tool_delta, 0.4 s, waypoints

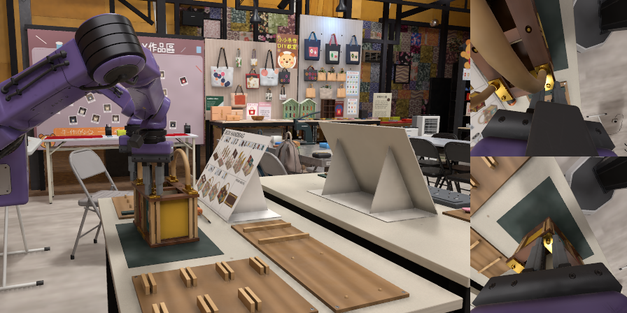R -204 219 970, 0 100 0, -100 0 5, 18. L -289 219 1150, 0 100 -1, -100 0 5, 18. Base. Camera 363, 0 14 99, 100 0 0

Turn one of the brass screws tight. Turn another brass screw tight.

R501499500500500378497 L500500500500500378497
